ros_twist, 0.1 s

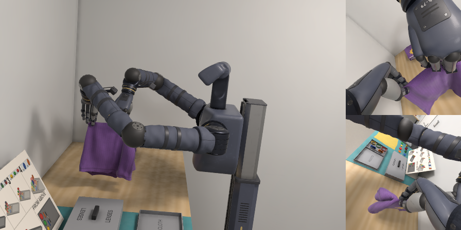R 452 56 1112, 1 -14 -99, 23 96 -14, 0, tips 12 39 125, 18 51 126, 4 51 126, -13 47 122, -27 49 109. L 588 62 1111, 0 -9 -100, -10 99 -9, 1, tips 14 -32 125, 19 -49 125, 3 -48 126, -12 -47 122, -28 -49 109. Base. Camera 228 1734 1536, 1 -98 -21, -100 -3 9

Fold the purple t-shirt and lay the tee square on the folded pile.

right_twist: {linear: {x: -0.006, y: 0.158, z: -0.015}, angular: {x: 0.18, y: -0.07, z: -0.02}}
right_gripper: {position: 0.000}
right_thumb: {thumb_x: 0.000, thumb_y: 0.000, thumb_z: 0.000}
right_index: {index_x: 0.000, index_y: 0.000, index_z: 0.000}
right_middle: {middle_x: 0.000, middle_y: 0.000, middle_z: 0.000}
right_ring: {ring_x: 0.000, ring_y: 0.000, ring_z: 0.000}
right_little: {little_x: 0.000, little_y: 0.000, little_z: 0.000}
left_twist: {linear: {x: -0.007, y: 0.160, z: -0.023}, angular: {x: 0.12, y: -0.05, z: 0.00}}
left_gripper: {position: 0.000}
left_thumb: {thumb_x: 0.000, thumb_y: 0.000, thumb_z: 0.000}
left_index: {index_x: 0.000, index_y: 0.000, index_z: 0.000}
left_middle: {middle_x: 0.000, middle_y: 0.000, middle_z: 0.000}
left_ring: {ring_x: 0.000, ring_y: 0.000, ring_z: 0.000}
left_little: {little_x: 0.000, little_y: 0.000, little_z: 0.000}
cmd_vel: {linear: {x: 0.000, y: 0.000}, angular: {z: 0.00}}
